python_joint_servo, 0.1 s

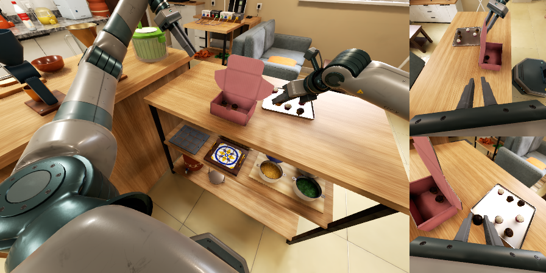R joints 91 20 -83 94 -111 64 33, 734 67 84, 48 43 -76, 70 -71 4, 32. L joints 88 55 -47 60 -76 107 -56, 678 469 214, 20 -58 -79, -94 -33 0, 20. Torso joints 531. Base. Camera 122 45 435, 57 37 -74, 54 -84 0
right.servo_j([1.592, 0.355, -1.446, 1.646, -1.940, 1.110, 0.574])
right.gripper.move(0.032)
left.servo_j([1.544, 0.956, -0.823, 1.052, -1.333, 1.874, -0.975])
left.gripper.move(0.020)
torso.move(0.531)
base.move(0.000, 0.000, 0.000)

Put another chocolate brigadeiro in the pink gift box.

right.servo_j([1.637, 0.310, -1.470, 1.793, -2.060, 1.293, 0.940])
right.gripper.move(0.031)
left.servo_j([1.543, 0.956, -0.823, 1.051, -1.334, 1.874, -0.976])
